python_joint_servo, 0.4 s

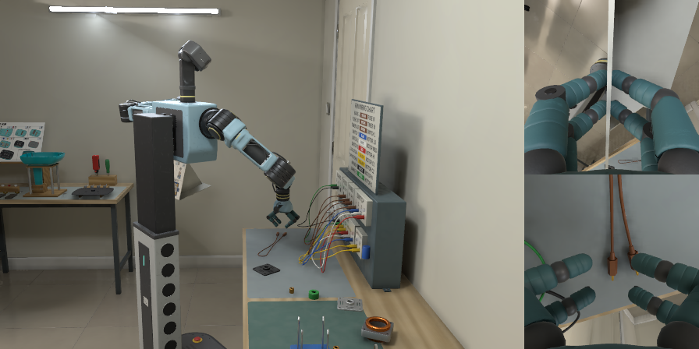R joints 38 41 -72 95 -131 71 113, 424 -171 47, 6 4 -100, -49 87 1, 31, tips 19 -23 109, 19 24 109, -19 24 109, -19 -24 109. L joints 91 111 -83 113 -87 112 2, 247 519 360, -25 0 -97, 97 0 -25, 0, tips 19 4 129, 19 -9 129, -19 -9 130, -19 3 129. Torso joints 844. Base. Camera -857 -1709 713, 59 78 -21, 80 -60 1
right.servo_j([0.661, 0.723, -1.251, 1.657, -2.286, 1.244, 1.975])
right.gripper.move(0.031)
right.move_thumb(0.019, -0.023, 0.109)
right.move_index(0.019, 0.024, 0.109)
right.move_middle(-0.019, 0.024, 0.109)
right.move_ring(-0.019, -0.024, 0.109)
left.servo_j([1.589, 1.938, -1.450, 1.975, -1.510, 1.952, 0.039])
left.gripper.move(0.000)
left.move_thumb(0.019, 0.004, 0.129)
left.move_index(0.019, -0.009, 0.129)
left.move_middle(-0.019, -0.009, 0.130)
left.move_ring(-0.019, 0.003, 0.129)
torso.move(0.844)
base.move(0.000, 0.000, 0.000)

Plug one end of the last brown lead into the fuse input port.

right.servo_j([0.645, 0.709, -1.260, 1.621, -2.305, 1.208, 1.964])
left.servo_j([1.589, 1.937, -1.448, 1.977, -1.511, 1.955, 0.041])
left.move_thumb(0.019, -0.015, 0.117)
left.move_index(0.019, 0.025, 0.102)
left.move_middle(-0.019, 0.028, 0.100)
left.move_ring(-0.019, -0.030, 0.103)
